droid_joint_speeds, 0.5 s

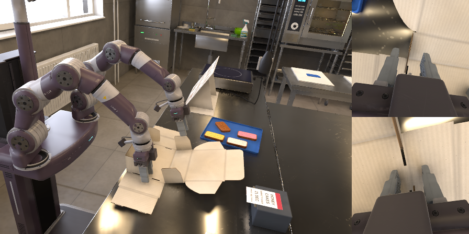R joints -12 15 28 89 -3 39 13, 489 -104 26, 17 0 -99, 3 -100 0, 40. L joints -7 20 17 77 -5 45 13, 573 137 112, 34 2 -94, 5 -100 0, 40. Torso joints 590. Base. Camera 725 -863 691, -17 87 -46, 97 24 9

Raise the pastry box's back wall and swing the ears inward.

[0.00, 0.04, 0.03, 0.00, 0.00, -0.07, 0.01, 0.57, 0.00, 0.09, 0.04, -0.03, -0.01, -0.09, 0.01, 0.57, 0.000, 0.000, 0.000, 0.000]
